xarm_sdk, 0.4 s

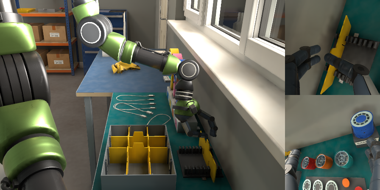R 469 -440 199, 77 31 -55, 6 -90 -43, 126, tips 0 -75 146, 12 74 147, -12 74 147. L 568 50 112, 53 -35 -77, -85 -23 -48, 8, tips 0 -7 137, 12 -31 146, -12 -31 147. Base. Camera 335 -695 592, 2 92 -40, 100 -2 1
right.set_servo_cartesian([469.2, -439.6, 198.9, -142.2, -45.9, -25.1])
right.set_gripper_position(850)
right.move_thumb(0.0, -74.9, 145.6)
right.move_index(11.5, 73.7, 146.7)
right.move_middle(-11.5, 73.7, 146.7)
left.set_servo_cartesian([567.6, 49.9, 112.0, -148.4, -24.8, -89.5])
left.set_gripper_position(52)
left.move_thumb(0.0, -6.5, 136.8)
left.move_index(11.5, -31.2, 146.4)
left.move_middle(-11.5, -31.4, 146.5)
base.move(0.0, 0.0, 0.0)

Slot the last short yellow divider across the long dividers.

right.set_servo_cartesian([469.0, -439.6, 199.0, -142.2, -46.0, -25.1])
right.move_index(11.5, 73.6, 146.8)
right.move_middle(-11.5, 73.6, 146.8)
left.set_servo_cartesian([568.7, 48.5, 95.9, -148.4, -24.8, -89.5])
left.move_thumb(0.0, -6.7, 136.7)
left.move_index(11.5, -31.1, 146.5)
left.move_middle(-11.5, -31.5, 145.9)
base.move(0.0, 0.1, 0.0)
